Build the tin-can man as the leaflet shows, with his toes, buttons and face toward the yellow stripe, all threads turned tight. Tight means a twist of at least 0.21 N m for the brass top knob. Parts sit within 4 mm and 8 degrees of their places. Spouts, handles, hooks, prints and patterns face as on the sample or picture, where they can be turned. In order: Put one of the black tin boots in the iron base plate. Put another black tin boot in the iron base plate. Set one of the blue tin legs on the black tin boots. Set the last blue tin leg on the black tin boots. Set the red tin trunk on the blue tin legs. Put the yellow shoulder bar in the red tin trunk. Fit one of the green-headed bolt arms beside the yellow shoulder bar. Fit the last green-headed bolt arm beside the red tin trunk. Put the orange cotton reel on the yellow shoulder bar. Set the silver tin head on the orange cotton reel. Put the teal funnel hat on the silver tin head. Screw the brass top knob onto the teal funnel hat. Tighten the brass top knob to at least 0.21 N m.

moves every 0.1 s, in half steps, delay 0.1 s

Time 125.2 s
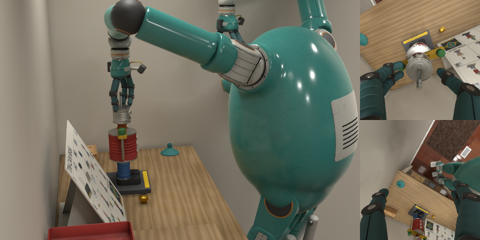C516 R544591784500600500569500428126t500425646i512574647m488574647e614521805 L455614711498600500469499405067t500543645i512459646m488459646e469539640

L515462511500502500500t500488500i500512500m500512500
L526480521500506500500t500488500
L543502534500510500500t500488500i500512500m500512500
L555520545500514500500t500498500i500501500m500501500
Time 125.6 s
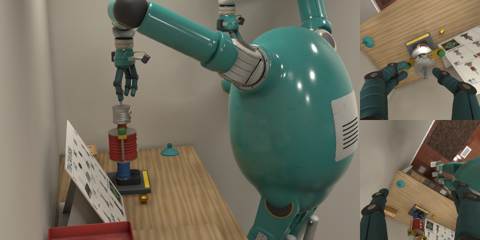C516 R544591784500600500569500428126t500425646i512574647m488574647e614521805 L460610716498600500465499406045t500532645i512469646m488470646e470536643

L571532558500518500500t500490498i500507499m500507499
L584538569502520499500t500496500i500505500m500505500
L588542578501522497500i500504500m500505500
L584546583501524497500t500498500i500502500m500502500e502504605
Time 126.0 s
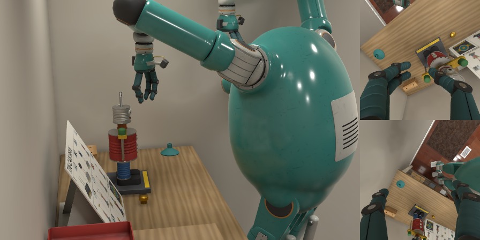C516 R544591784500600500569500428126t500425646i512574647m488574647e614521805 L477617730499600500452499412033t500526645i512475646m488475646e468536659

L572550591502524499500t500488497i500509498m500508498
L559556593500524500500t500498500i500502500m500502500
L545560600500524500500t500493499i500506499m500506499
L531564605502524499500t500506502i500497501m500497501
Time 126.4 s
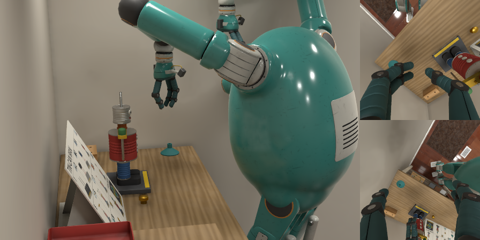C516 R544591784500600500569500428126t500425646i512574647m488574647e614521805 L489628747499600499438499421023t500520644i512479645m488479646e470539678

L513566605502522499500i500497501
L502568605503522501500
L497568606501522502500
L494566604501522502500
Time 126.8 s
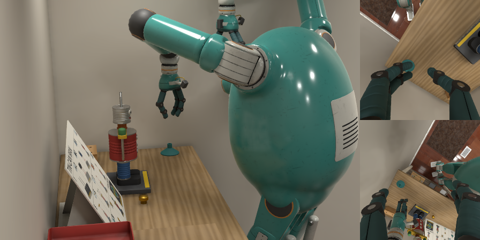C516 R544591784500600500569500428126t500425646i512574647m488574647e614521805 L492642771500600500426500433030t500524645i512477646m488477646e475553701

L494564594501522502500
L493560578501518502500
L493562553503516501500
L494564533503514501500
